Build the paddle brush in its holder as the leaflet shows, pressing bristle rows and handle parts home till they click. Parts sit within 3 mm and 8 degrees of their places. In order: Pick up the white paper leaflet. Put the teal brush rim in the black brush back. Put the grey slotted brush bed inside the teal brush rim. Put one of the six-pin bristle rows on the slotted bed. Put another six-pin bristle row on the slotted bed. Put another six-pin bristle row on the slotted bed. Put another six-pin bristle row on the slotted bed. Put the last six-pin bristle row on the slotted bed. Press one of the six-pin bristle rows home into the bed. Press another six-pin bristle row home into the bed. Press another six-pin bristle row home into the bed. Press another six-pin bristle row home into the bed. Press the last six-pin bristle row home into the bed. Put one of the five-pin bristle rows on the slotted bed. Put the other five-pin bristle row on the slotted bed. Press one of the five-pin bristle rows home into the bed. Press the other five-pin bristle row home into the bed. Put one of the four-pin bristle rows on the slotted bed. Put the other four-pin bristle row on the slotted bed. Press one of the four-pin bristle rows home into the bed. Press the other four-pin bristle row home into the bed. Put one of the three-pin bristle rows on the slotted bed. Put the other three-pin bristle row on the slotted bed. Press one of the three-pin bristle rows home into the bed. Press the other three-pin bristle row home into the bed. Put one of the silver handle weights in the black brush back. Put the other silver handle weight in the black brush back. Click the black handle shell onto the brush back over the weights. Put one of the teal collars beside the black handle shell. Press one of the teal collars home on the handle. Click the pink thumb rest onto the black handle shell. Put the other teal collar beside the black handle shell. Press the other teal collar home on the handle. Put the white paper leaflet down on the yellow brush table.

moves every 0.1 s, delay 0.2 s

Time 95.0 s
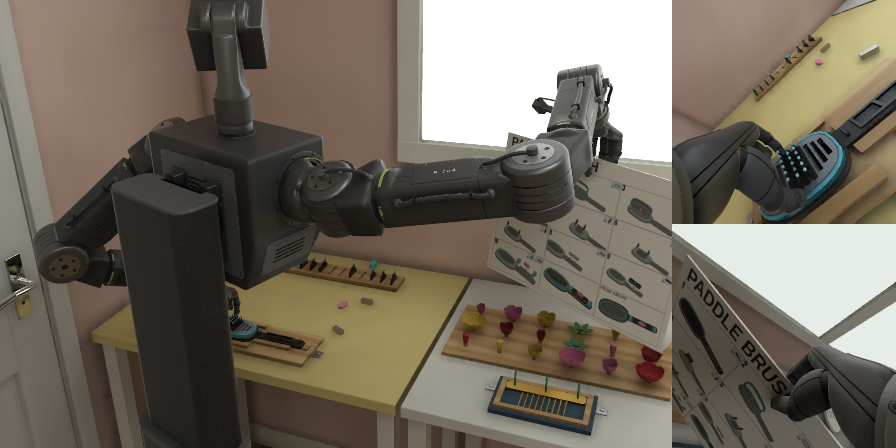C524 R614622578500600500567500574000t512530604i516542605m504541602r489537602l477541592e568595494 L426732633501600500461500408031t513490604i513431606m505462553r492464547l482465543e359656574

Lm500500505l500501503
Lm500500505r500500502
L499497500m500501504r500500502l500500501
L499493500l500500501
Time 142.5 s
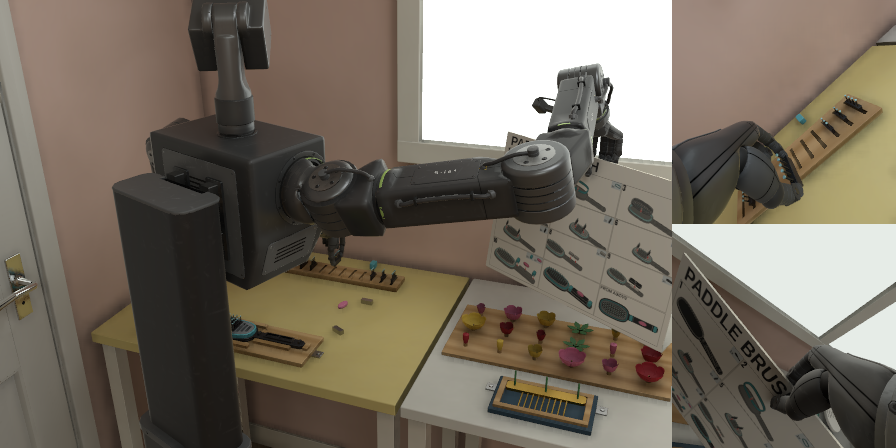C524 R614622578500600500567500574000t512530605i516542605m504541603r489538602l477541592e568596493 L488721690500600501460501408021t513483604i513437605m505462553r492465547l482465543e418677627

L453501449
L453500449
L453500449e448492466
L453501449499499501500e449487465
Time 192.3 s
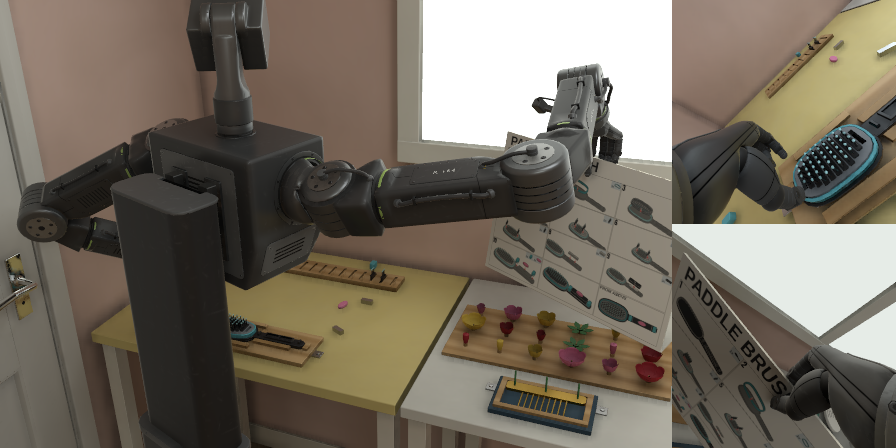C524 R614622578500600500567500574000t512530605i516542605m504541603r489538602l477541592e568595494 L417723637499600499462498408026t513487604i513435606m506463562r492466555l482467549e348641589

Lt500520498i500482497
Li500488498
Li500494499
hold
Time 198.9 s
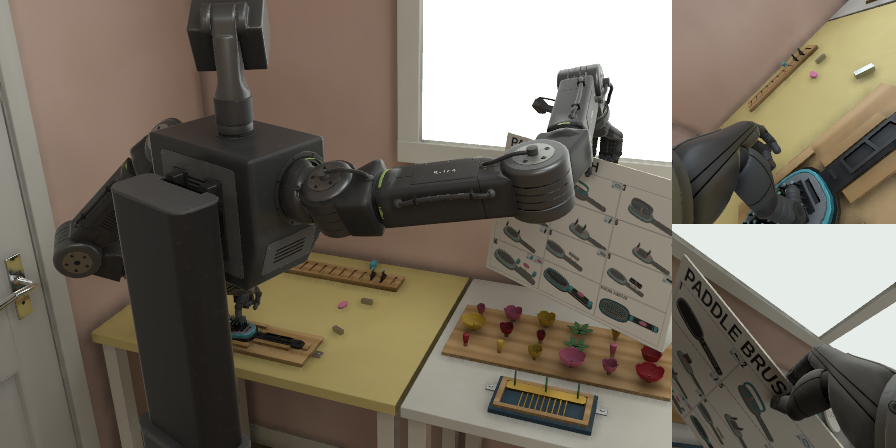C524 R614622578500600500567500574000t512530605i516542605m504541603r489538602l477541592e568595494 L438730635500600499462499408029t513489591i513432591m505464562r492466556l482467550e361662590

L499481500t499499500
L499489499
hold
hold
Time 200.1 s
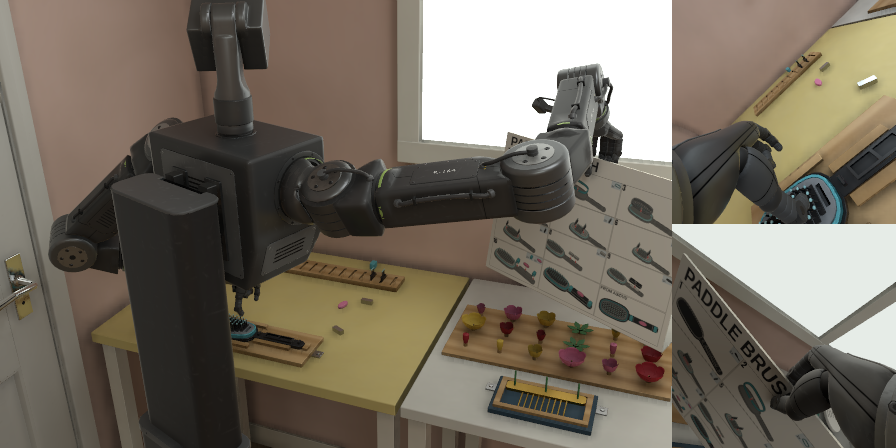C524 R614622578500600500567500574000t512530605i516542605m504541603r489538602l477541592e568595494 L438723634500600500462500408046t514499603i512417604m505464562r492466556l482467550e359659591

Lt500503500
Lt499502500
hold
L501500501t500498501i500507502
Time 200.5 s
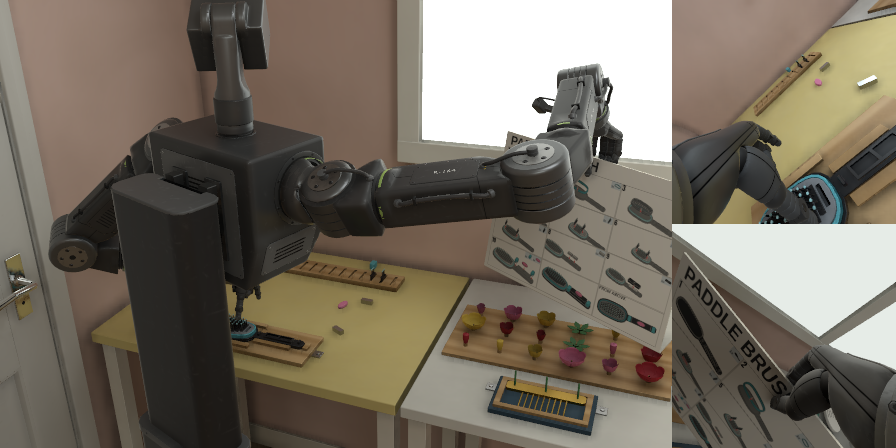C524 R614622578500600500567500574000t512530605i516542605m504541603r489538602l477541592e568595494 L438723634500600500462500408060t513510603i513411604m505464562r492466556l482467550e359659591

L510500508t500492502i500513502
L523500517t500487501i500515501
L537500528t500487500i500511500
L547500535t500490500i500510500e543535532
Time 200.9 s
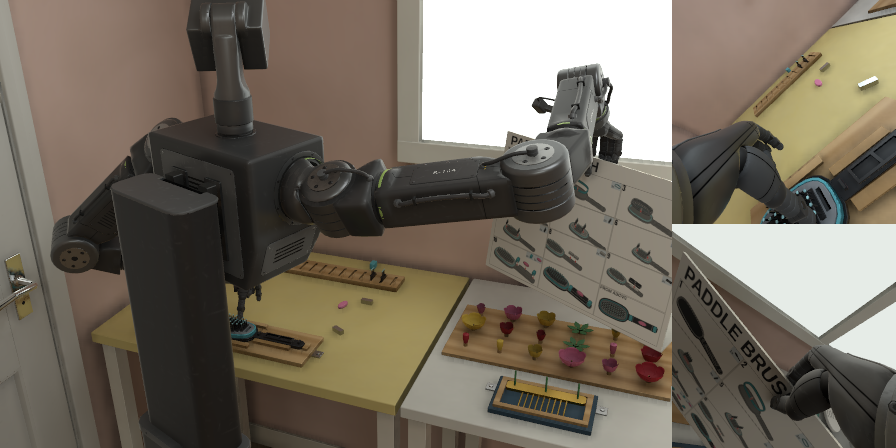C524 R614622578500600500567500574000t512530605i516542605m504541603r489538602l477541592e568595494 L440723636500600500462500408050t513505605i513421606m505464562r492466556l482467550e360660592

L553499539t500490500i500510500
L555499541t500489500i500504500
L556499541t500496500i500501500
L556499541t500498499i500506499r500500499
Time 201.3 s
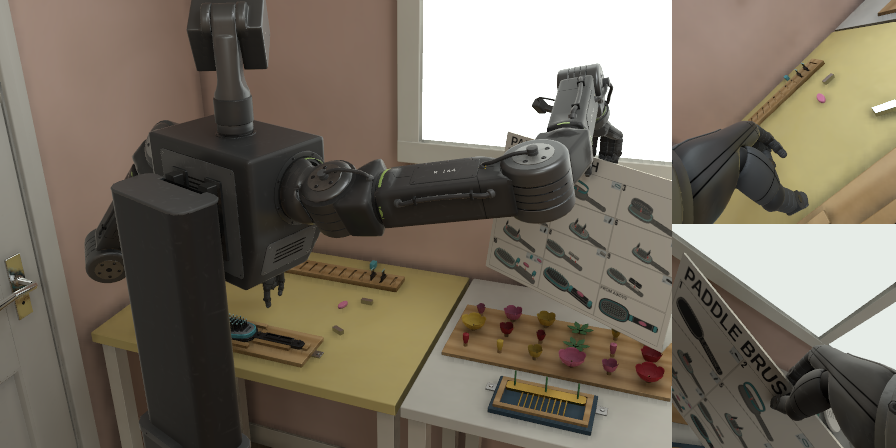C524 R614622578500600500567500574000t512530605i516542605m504541603r489538602l477541592e568595494 L455723647500600500462500408029t513491605i513435606m505464562r492466556l482467550e372671600

L556499540t500501500i500503500r500500499
L556499541t500498500i500502500r499500500
L556499541t500492499i500507499m500500499r500500499l500500499
L556499541t500499500i500501500m500499500r500500501l501500500e562501530
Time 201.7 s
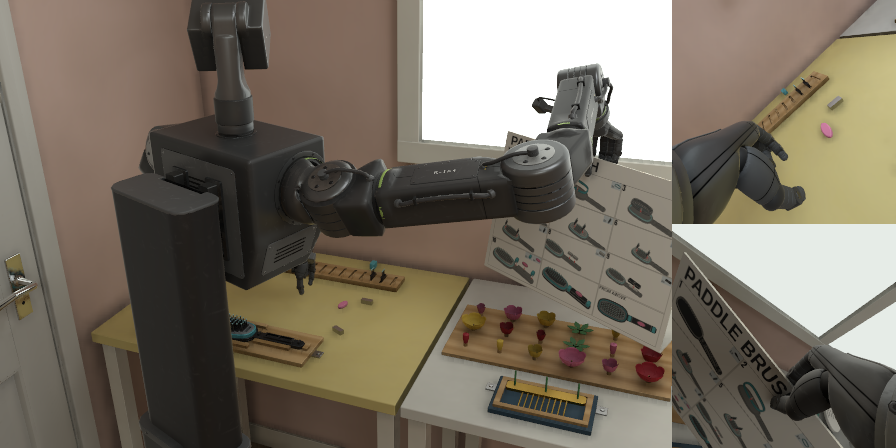C524 R614622578501600500567500574000t512530605i516542605m504541603r489538602l477541592e568595494 L474724661499600499462499408024t513487604i513438605m505464562r492466555l482467550e391679610

L556499540t499500500i500498500m500500501l501500500
L556499541t500502500m500500501r500500501
L556499541
L555499541
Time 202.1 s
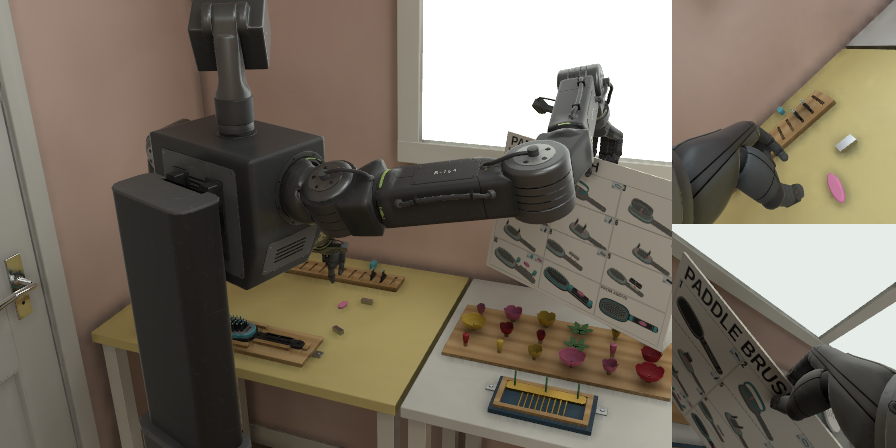C524 R614622578501600500567500574000t512530605i516542605m504541603r489538602l477541592e568596493 L493724674499600499462499408021t513485604i513438605m505463562r492466556l483467550e412681620

L555500540
L552502538
L541509530
L526515519
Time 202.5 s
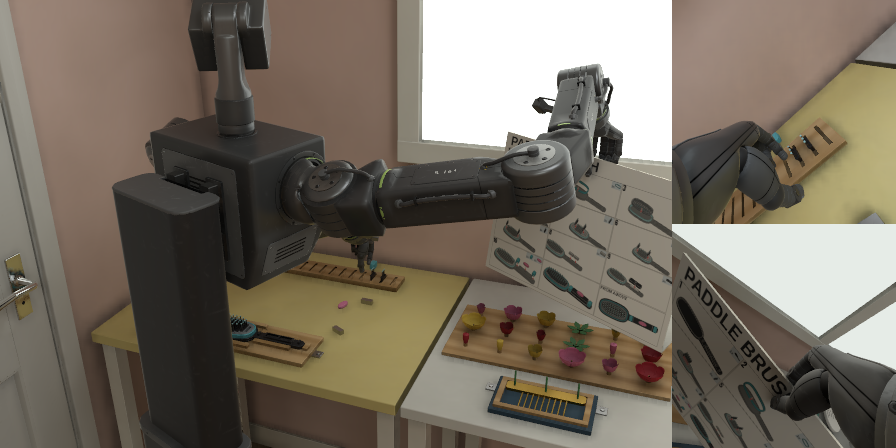C524 R614622578501600500567500574000t512530605i516542605m504541603r489538602l477541592e568596493 L511724688499600499462499408022t513485604i513437605m505464563r492466556l483467550e434675628

L512514509
L503509503
hold
hold
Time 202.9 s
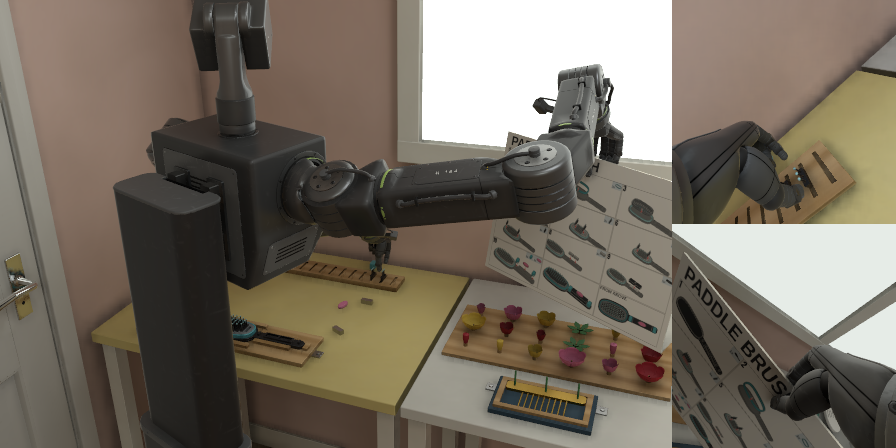C524 R614622578500600500567500574000t512530605i516542605m504541603r489538602l477541592e568596493 L521728695500600499462499408022t513485604i513437605m505464563r492466556l483467550e450666632

hold
hold
hold
hold
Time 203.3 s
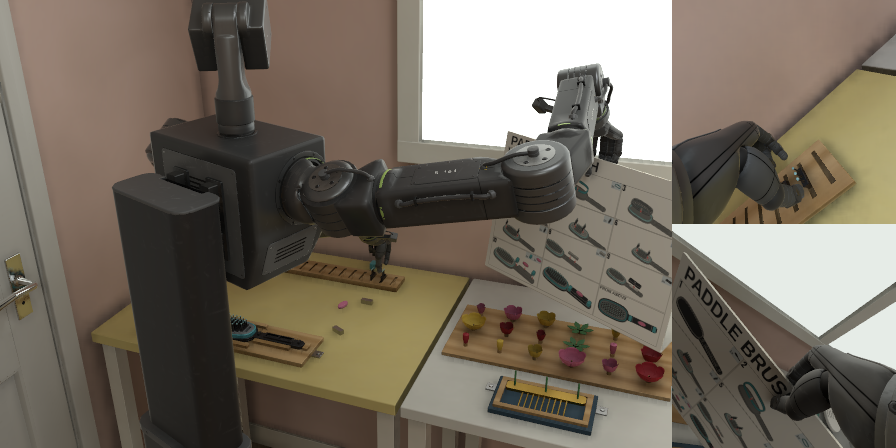C524 R614622578500600500567500574000t512530605i516542605m504541603r489538602l477541592e568596493 L521729695500600500462500408022t513485604i513437605m505464563r492466556l483467550e451666632

hold
hold
hold
hold
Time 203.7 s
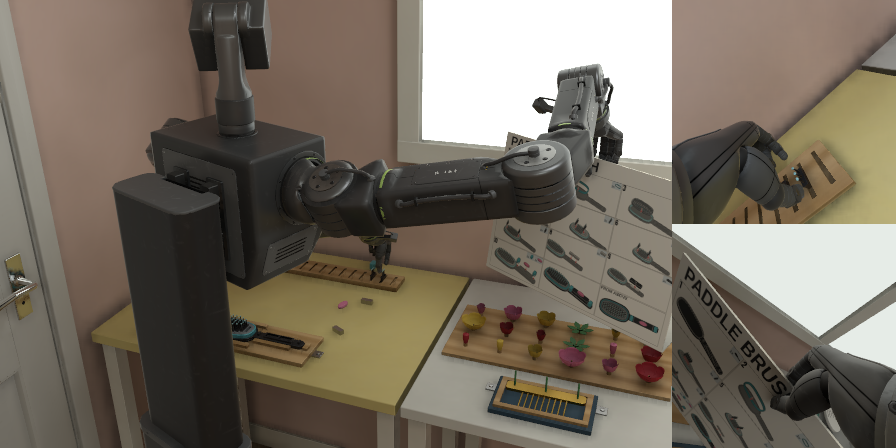C524 R614622578500600500567500574000t512530605i516542605m504541603r489538602l477541592e568596493 L521729695500600500462500408022t513485604i513437605m505464563r492466556l483467550e451666632

hold
hold
L498498499
hold
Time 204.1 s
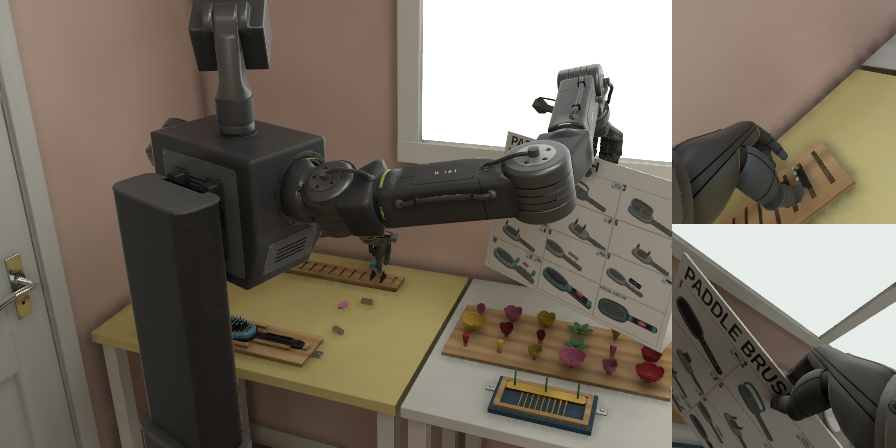C524 R614622578500600500567500574000t512530605i516542605m504541603r489538602l477541592e568596493 L521729695500600500462500408022t513485604i513437605m505464563r492466556l483467550e451666632

hold
hold
L497506499500501500500
L497513498
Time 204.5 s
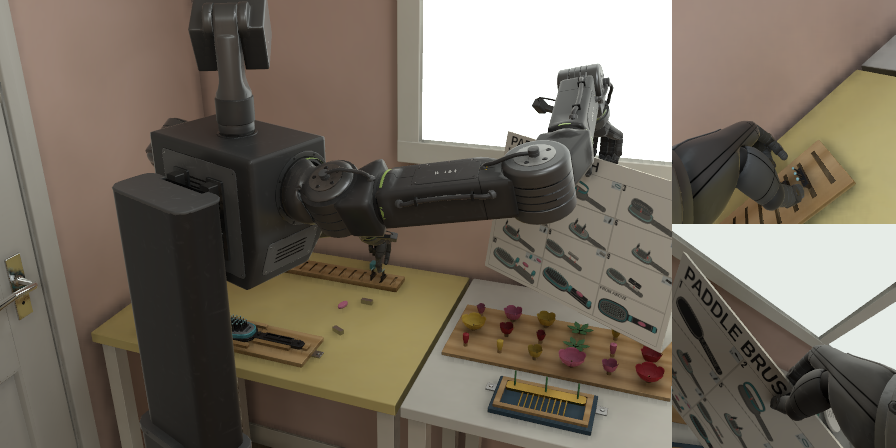C524 R614622578500600500567500574000t512530605i516542605m504541603r489538602l477541592e568596493 L521728695500600500462500408022t513485604i513437605m505464563r492466556l483467550e450666632

L498519498
L498520499500501500500
L498514499
hold
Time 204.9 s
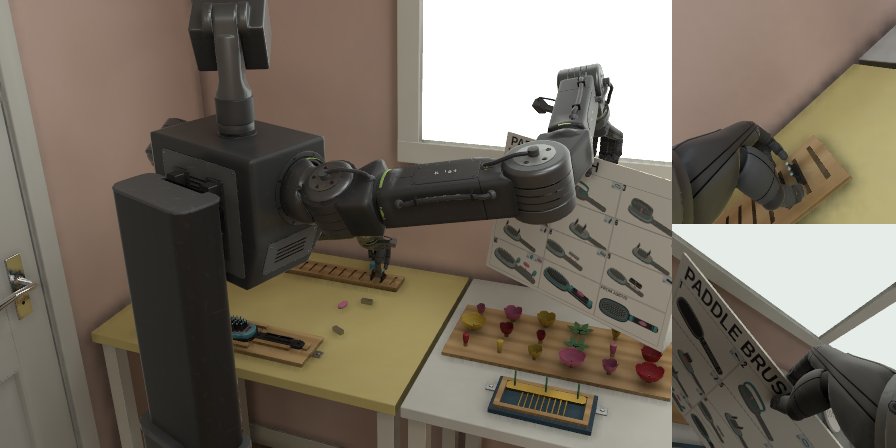C524 R614622578500600500567500574000t512530605i516542605m504541603r489538602l477541592e568596493 L521733695500600500461500408022t513485604i513437605m505464563r492466556l483467550e451665632

hold
Lt500497500i500502500
L498499499t500492500i500508500
Lt500489500i500512500
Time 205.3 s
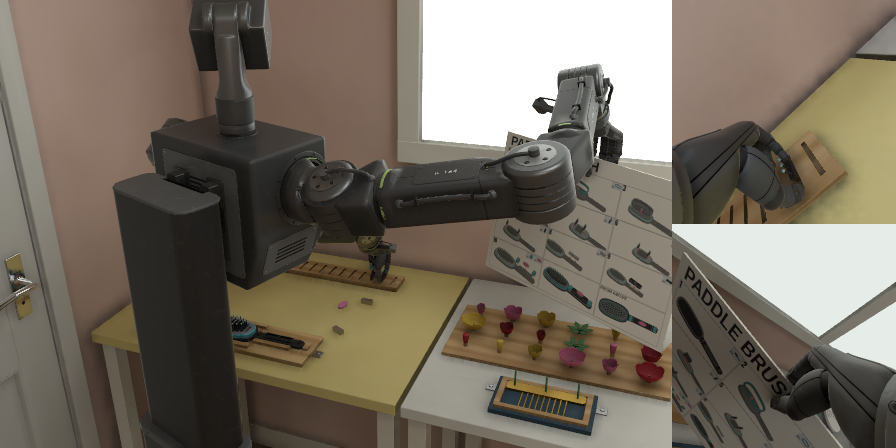C524 R614622578500600500567500574000t512530605i516542605m504541603r489538602l477541592e568596493 L520736695500600500460500408022t513485604i513437605m505464563r492466556l483467550e454664632

Li500508500
Lt500496499i500504498m500500499r500500499
Lt501491497i502509496m500500497r500500498l500500498
Lt501487496i502513495r500500497
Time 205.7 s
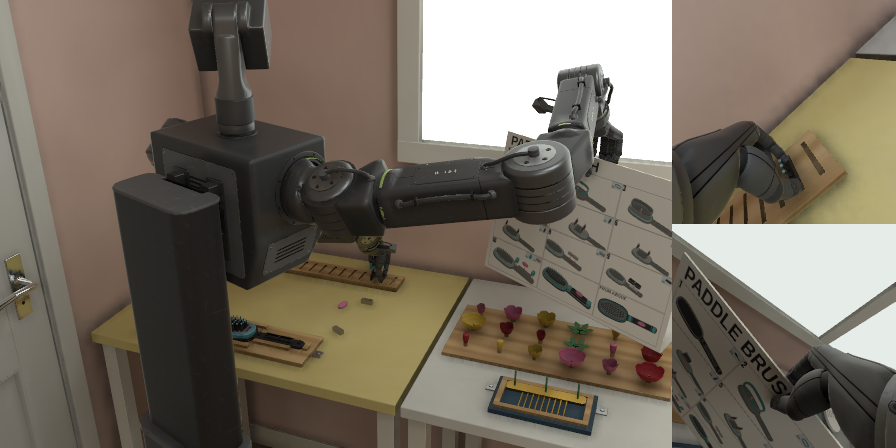C524 R614622578500600500567500574000t512530605i516542605m504541603r489538602l477541592e568596493 L521736695500600500460500408011t513478605i513444606m505464562r492466556l483467550e454664632

Lm500500497l500500498
Lt501486496m500500497r500500498l500500498
Lr500500498
Lm500500497r500500498l501500498
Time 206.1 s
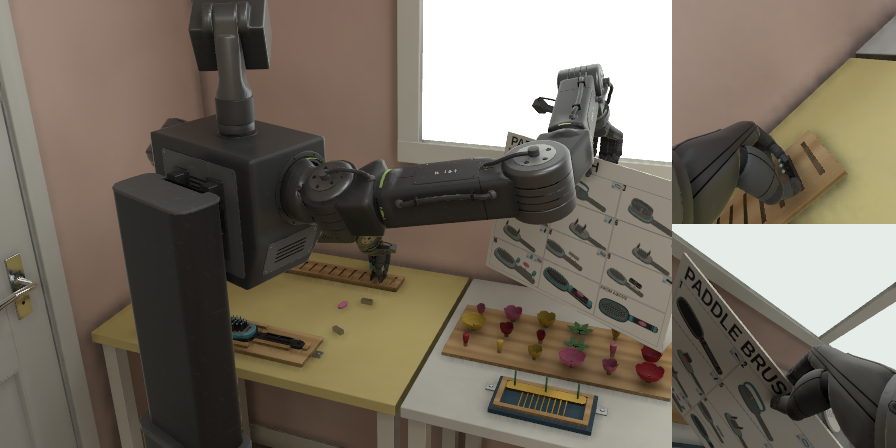C524 R614622578500600500567500574000t512530605i516542605m504541603r489538602l477541592e568596493 L520736695500600500460500408010t513477604i513445604m505463559r492466553l482467548e454664632

hold
Lm500500497r500500498l500500498
L498497500
L498494500
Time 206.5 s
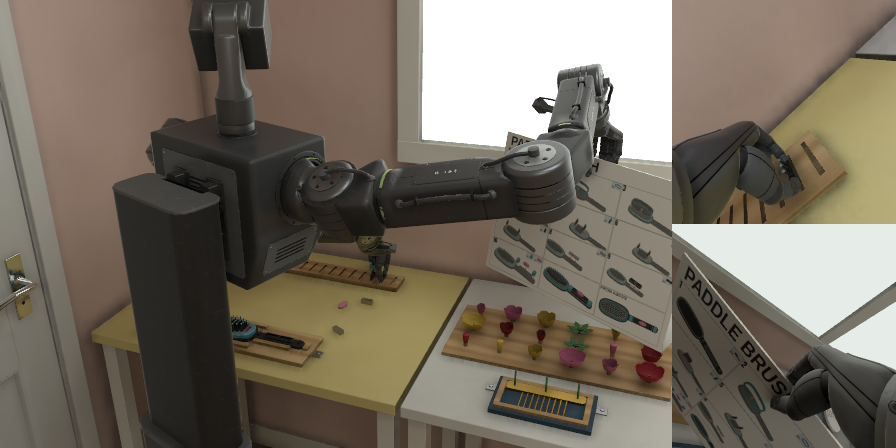C524 R614622578500600500567500574000t512530605i516542605m504541603r489538602l477541592e568596493 L520736695500600500460500408010t513477604i513445604m505463556r492467551l483467546e454664632

L498489500m500499499r500499498l500499499
L498485499
L496477498
L492466494
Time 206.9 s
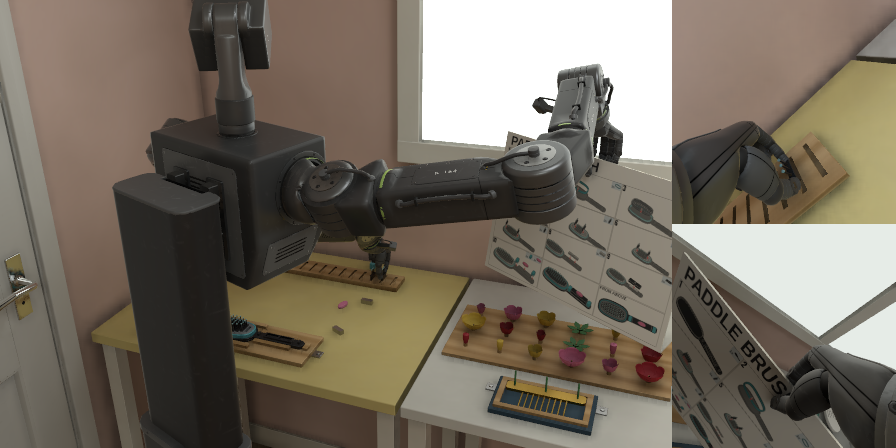C524 R614622578500600500567500574000t512530605i516542605m504541603r489538602l477541592e568596493 L521734695500600500460500408010t513477604i513445604m505463554r492466548l482466544e453664632

L481463486
L466471474e449526492
L453482463m500500499r500499499l500499499
L446492457
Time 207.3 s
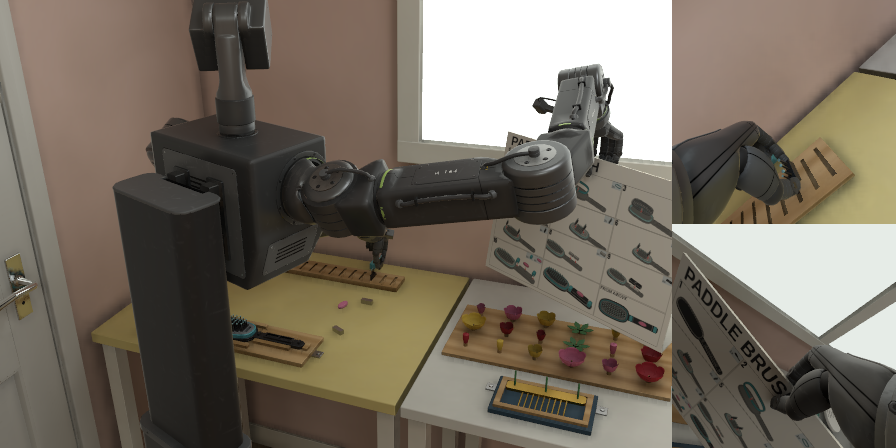C524 R614622578500600500567500574000t512530605i516542605m504541603r489538602l477541592e568596493 L518724692500600500460500408010t513477604i513445604m505462553r492466548l482466544e446669631

L443497455
L442499455
L442500455
L442500455e438506474
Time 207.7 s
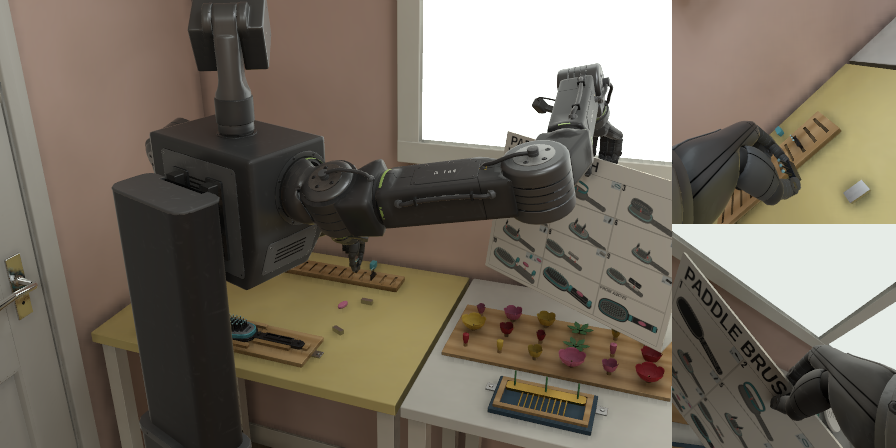C524 R614622578500600500567500574000t512530605i516542605m504541603r489538602l477541592e568596493 L501721679500600500460501408010t513477604i513445604m505462552r492465547l482465543e425678625

L442501455e439500474
L443501454e439496473
L443501454499499500500e440491471
L443500454e441486470
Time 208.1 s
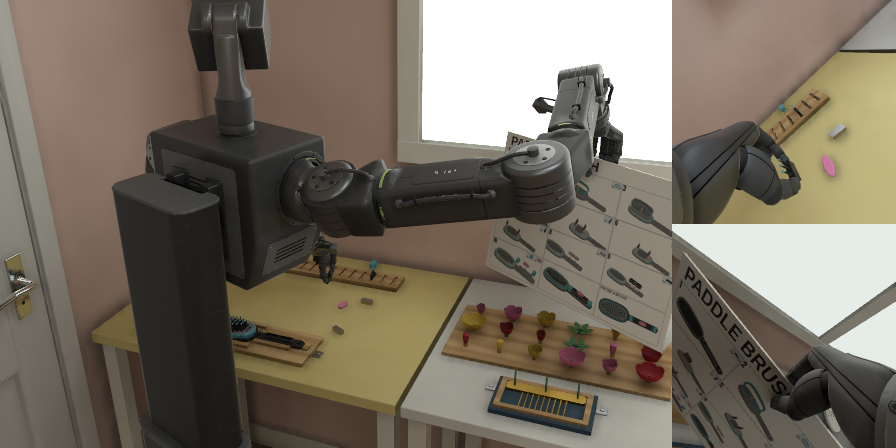C524 R614622578500600500567500574000t512530605i516542605m504541603r489538602l477541592e568596493 L483721664500600500460500408010t513477604i513445604m505462552r492465547l482465543e404681616

L443500455e441481470
L443500455
L442500455
L442501455
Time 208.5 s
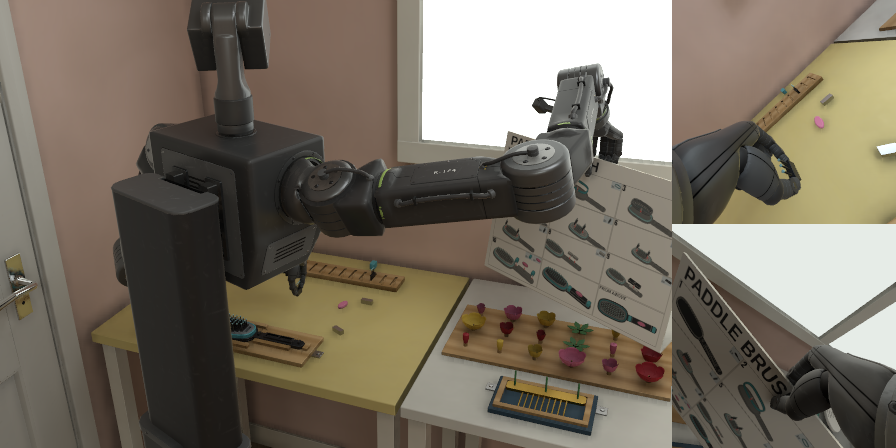C524 R614622578500600500567500574000t512530605i516542605m504541603r489538602l477541592e568595493 L465721649501600500461500408010t513477604i513445604m505462552r492465547l482465543e385677606

L444503456e450461468
L448508459e457461470
L459515467
L473522479
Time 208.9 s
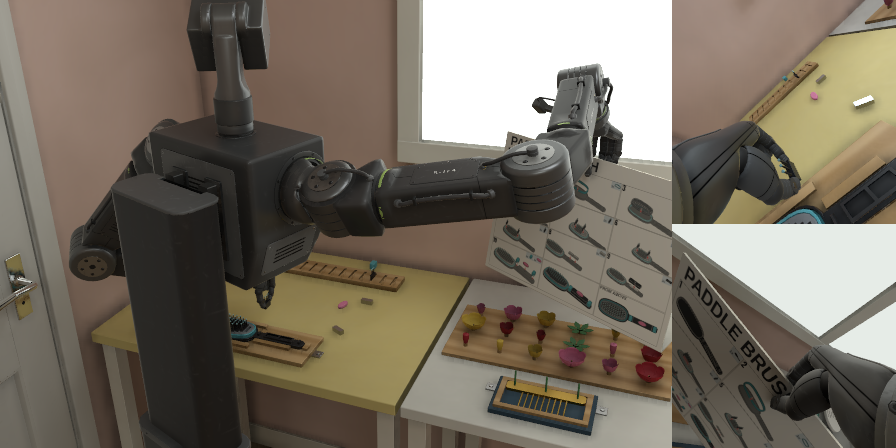C524 R614622578500600500567500574000t512530605i516542605m504541603r489538602l477541592e568595494 L447721635501600500461500408010t513477604i513445604m505462552r492465547l482465543e366667595

L486521489
L494514495
L497506498
hold
